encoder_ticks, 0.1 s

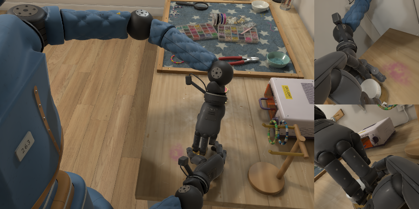R joints 50 7 -48 66 86 -36 16, 602 109 28, -27 87 -42, 95 30 0, 62, tips 17 8 124, 27 86 125, 6 87 125, -13 41 65. L joints 91 28 -92 66 121 -66 -72, 596 115 54, 0 0 -100, 18 98 0, 39, tips 22 -18 124, 26 -74 125, 6 -73 125, -14 -43 57. Torso joints 255. Camera 512 -411 742, -7 70 -71, 100 9 -1
2621,2128,1506,2794,3027,1643,2230,62,17,8,124,27,86,125,6,87,125,-13,41,65,3084,2363,997,2797,3423,1297,1224,39,22,-18,124,26,-74,125,6,-73,125,-14,-43,57,255

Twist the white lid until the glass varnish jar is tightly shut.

2624,2127,1507,2792,3032,1636,2227,70,17,3,123,27,90,124,6,89,125,-13,40,66,3085,2371,997,2810,3419,1308,1244,47,21,-13,124,26,-79,125,6,-79,125,-13,-42,59,255
